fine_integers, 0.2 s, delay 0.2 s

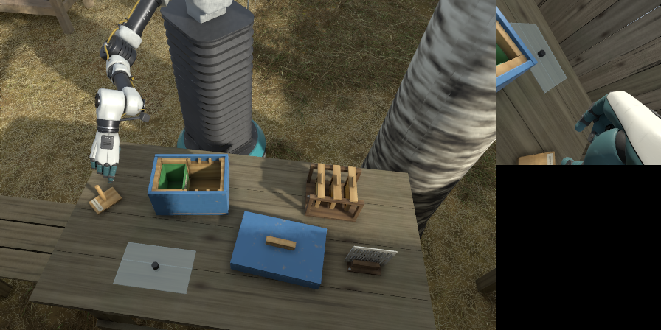R 449 -711 161, -8 -28 -96, 86 -50 8, 23, tips 15 20 124, 15 74 126, 7 43 74, -10 40 66, -22 39 60. Base. Camera 1196 -783 1037, -46 39 -80, 63 77 1
44935,-71101,16138,25309,14461,-3130,2316,1463,2029,12444,1473,7357,12567,653,4333,7442,-987,4036,6559,-2166,3918,5992,0,0,0

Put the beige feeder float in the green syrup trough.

41867,-76056,13561,28866,9728,-3123,2280,1478,2012,12445,1463,7364,12564,568,4325,7439,-991,4030,6563,-2145,3920,5998,10,14,0
